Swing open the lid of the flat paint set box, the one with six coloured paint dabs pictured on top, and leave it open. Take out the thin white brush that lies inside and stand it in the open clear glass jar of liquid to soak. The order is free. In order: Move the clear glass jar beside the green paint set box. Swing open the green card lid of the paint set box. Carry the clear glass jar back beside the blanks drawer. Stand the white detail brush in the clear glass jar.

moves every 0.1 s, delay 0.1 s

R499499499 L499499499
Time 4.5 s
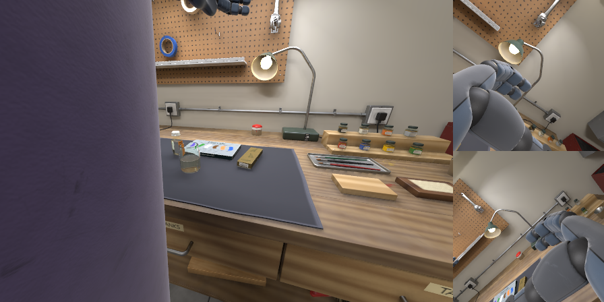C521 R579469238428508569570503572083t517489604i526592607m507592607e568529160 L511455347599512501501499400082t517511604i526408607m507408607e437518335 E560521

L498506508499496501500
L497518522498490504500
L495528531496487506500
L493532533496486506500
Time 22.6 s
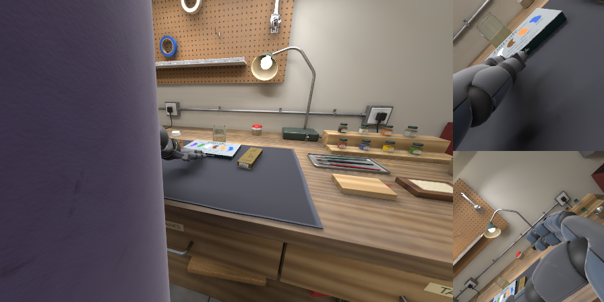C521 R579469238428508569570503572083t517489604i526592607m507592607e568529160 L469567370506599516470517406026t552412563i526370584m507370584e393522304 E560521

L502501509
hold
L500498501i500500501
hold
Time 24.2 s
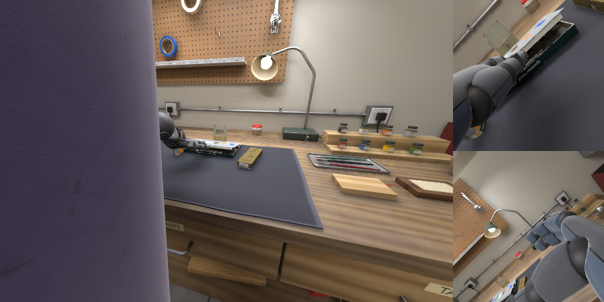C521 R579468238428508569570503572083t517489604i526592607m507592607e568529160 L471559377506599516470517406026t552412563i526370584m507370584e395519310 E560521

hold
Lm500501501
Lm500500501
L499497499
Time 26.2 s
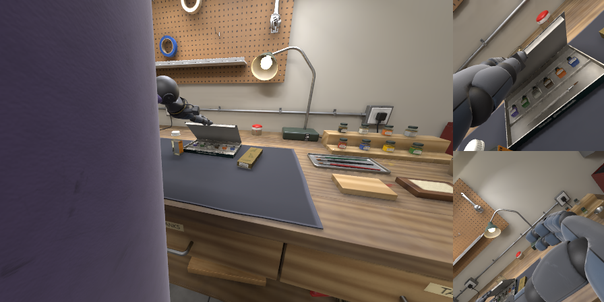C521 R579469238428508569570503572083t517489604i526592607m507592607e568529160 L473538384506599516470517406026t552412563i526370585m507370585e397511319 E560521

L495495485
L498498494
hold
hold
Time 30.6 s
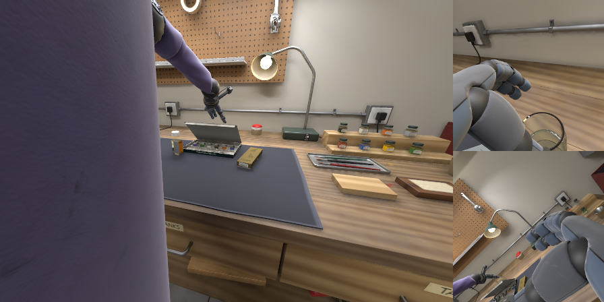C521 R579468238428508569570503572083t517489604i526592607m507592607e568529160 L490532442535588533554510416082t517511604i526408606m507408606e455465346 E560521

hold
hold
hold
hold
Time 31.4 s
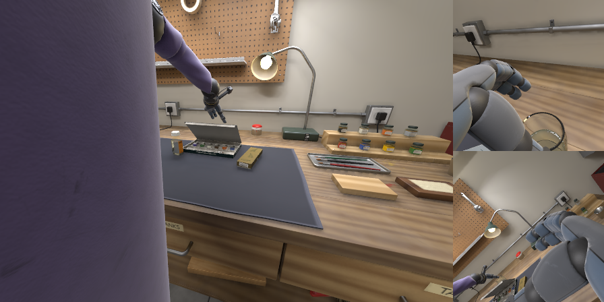C521 R579468238428508569570503572083t517489604i526592607m507592607e568529160 L490532442535588533554510416082t517511604i526408606m507408606e455465346 E560521

hold
hold
hold
hold
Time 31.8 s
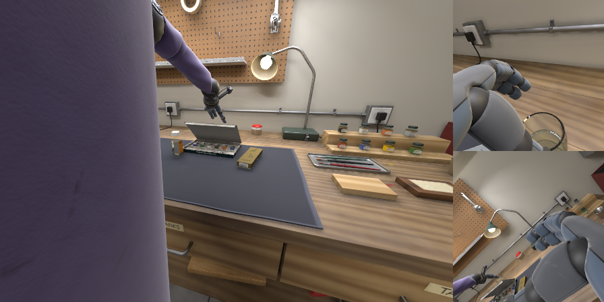C521 R579468238428508569570503572083t517489604i526592607m507592607e568529160 L490532442535588533554510416082t517511604i526408606m507408606e455465346 E560521

hold
hold
hold
hold
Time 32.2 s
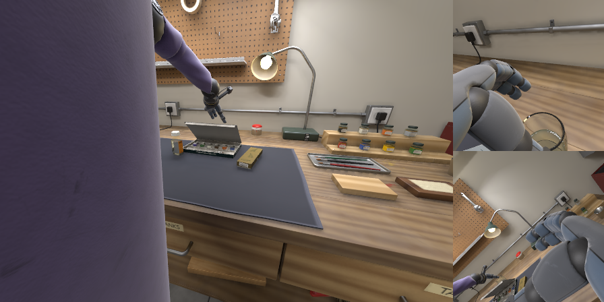C521 R579468238428508569570503572083t517489604i526592607m507592607e568529160 L490532442535588533554510416082t517511604i526408606m507408606e455465346 E560521

hold
hold
hold
hold
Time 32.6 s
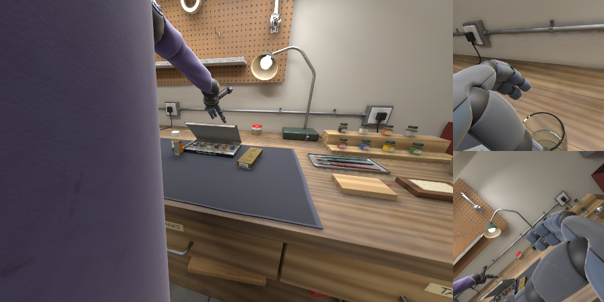C521 R579468238428508569570503572083t517489604i526592607m507592607e568529160 L490532442535588533554510416082t517511604i526408606m507408606e455465346 E560521

hold
hold
hold
hold
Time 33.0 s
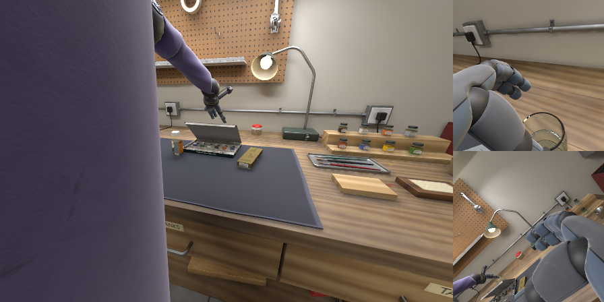C521 R579468238428508569570503572083t517489604i526592607m507592607e568529160 L490532442535588533554510416082t517511604i526408606m507408606e455465346 E560521

hold
hold
hold
hold
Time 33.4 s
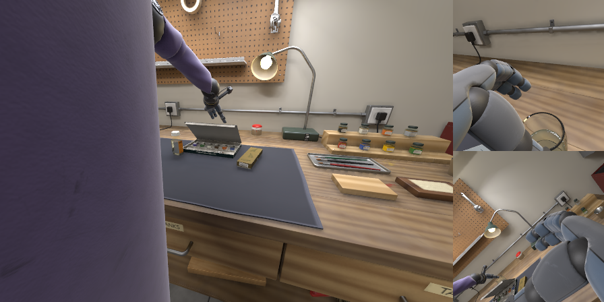C521 R579468238428508569570503572083t517489604i526592607m507592607e568529160 L490532442535588533554510416082t517511604i526408606m507408606e455465346 E560521

hold
hold
hold
hold
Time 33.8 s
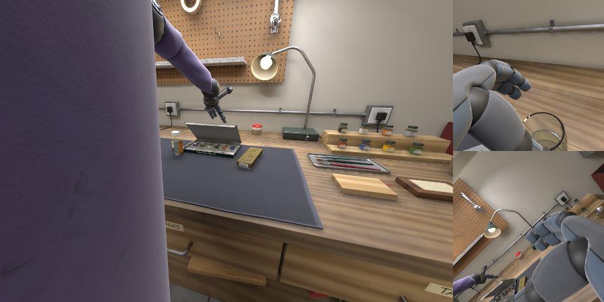C521 R579468238428508569570503572083t517489604i526592607m507592607e568529160 L490532442535588533554510416082t517511604i526408606m507408606e455465346 E560521

hold
hold
hold
hold
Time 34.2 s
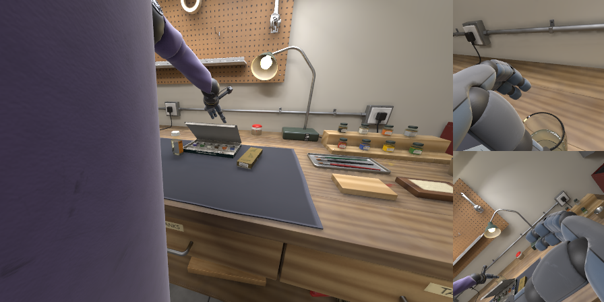C521 R579468238428508569570503572083t517489604i526592607m507592607e568529160 L490532442535588533554510416082t517511604i526408606m507408606e455465346 E560521

hold
hold
hold
hold
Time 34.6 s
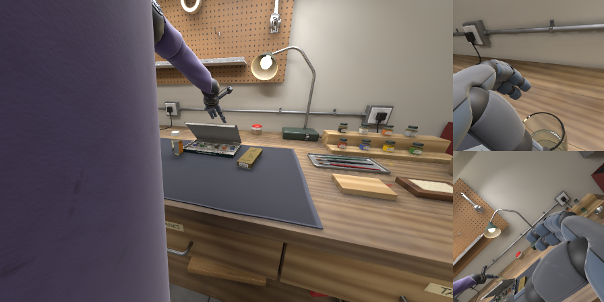C521 R579468238428508569570503572083t517489604i526592607m507592607e568529160 L490532442535588533554510416082t517511604i526408606m507408606e455465346 E560521

hold
hold
hold
hold
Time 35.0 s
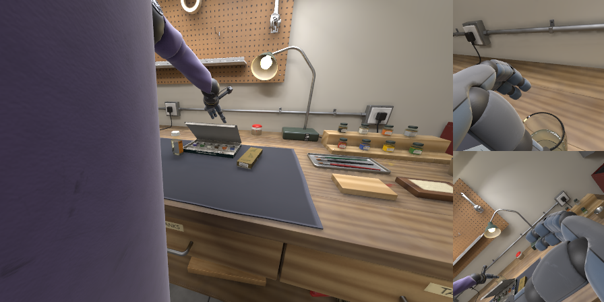C521 R579468238428508569570503572083t517489604i526592607m507592607e568529160 L490532442535588533554510416082t517511604i526408606m507408606e455465346 E560521

hold
hold
hold
hold
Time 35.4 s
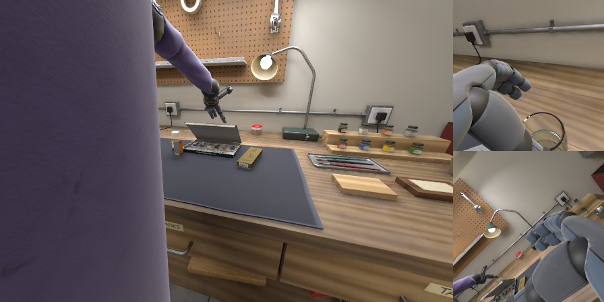C521 R579468238428508569570503572083t517489604i526592607m507592607e568529160 L490532442535588533554510416082t517511604i526408606m507408606e455465346 E560521

hold
hold
hold
hold
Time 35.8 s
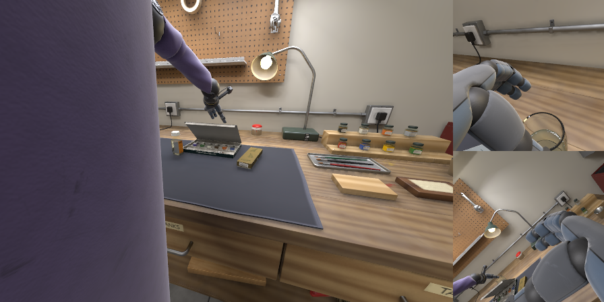C521 R579468238428508569570503572083t517489604i526592607m507592607e568529160 L490532442535588533554510416082t517511604i526408606m507408606e455465346 E560521

hold
hold
hold
hold
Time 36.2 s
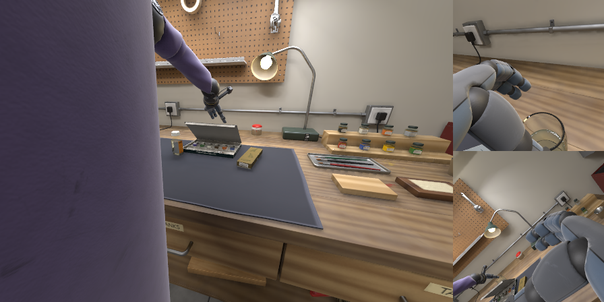C521 R579468238428508569570503572083t517489604i526592607m507592607e568529160 L490532442535588533554510416082t517511604i526408606m507408606e455465346 E560521

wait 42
L500499498
R500505499e506500487 L500504498e498510502
R500514499e511504474 L500512498e493519503
R501521499e512509472 L499520498e492526504
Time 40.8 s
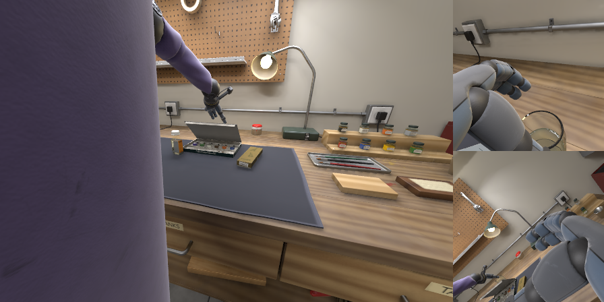C521 R579472238429508569570503572083t517489604i526592607m507592607e570529154 L490536442535588533554510416082t517511604i526408606m507408606e454468347 E560521

R500522499e510511477 L499522499e494527504
R499522498e509512480 L499522499e495526504
R498517498e510511484 L499516498e493523504
R498509498e510504488 L499507498e493516502
